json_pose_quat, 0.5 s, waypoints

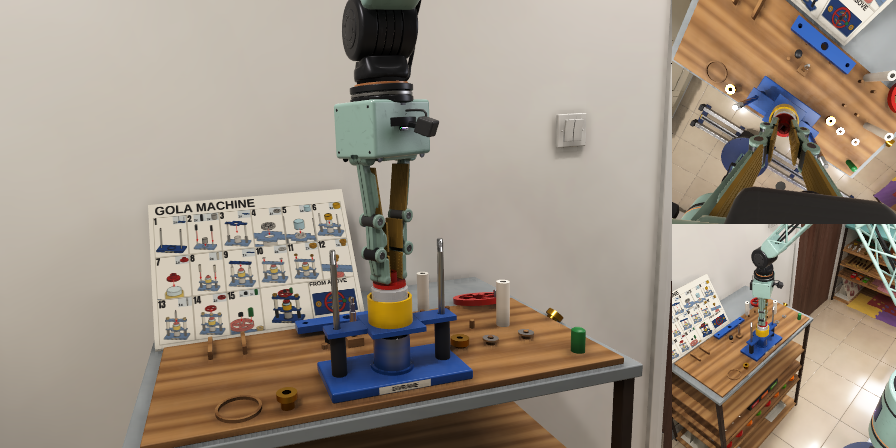R 780 -105 1071, 0 0 -100, 27 -96 0, 22. Base. Camera 144 268 1270, 90 -41 -18, -42 -90 -6
{"arm": {"position": [0.780, -0.105, 1.071], "rotation": [0.000, 0.990, 0.138, 0.000], "gripper": 0.022}, "base": [0.000, 0.000, 0.000]}

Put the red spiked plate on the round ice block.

{"arm": {"position": [0.781, -0.105, 1.071], "gripper": 0.037}}
